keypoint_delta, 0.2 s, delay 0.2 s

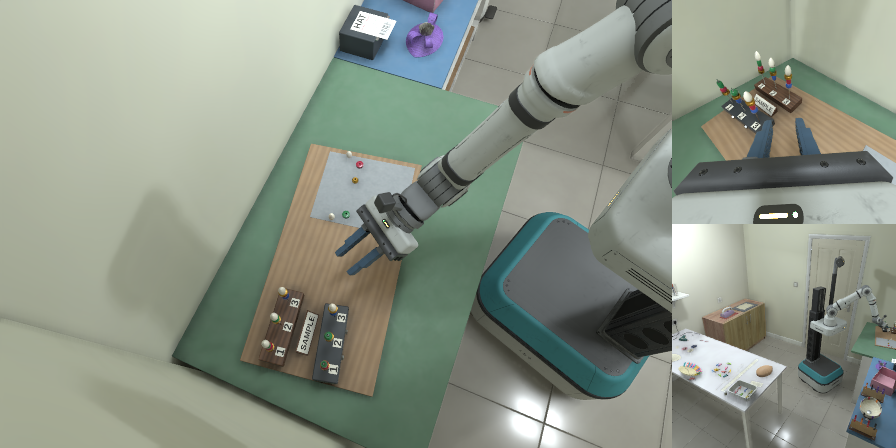R -15 783 261, -73 54 -43, -51 0 86, 32. Camera 900, -4 92 39, 100 5 0

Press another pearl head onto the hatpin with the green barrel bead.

R486520599501499499500499499
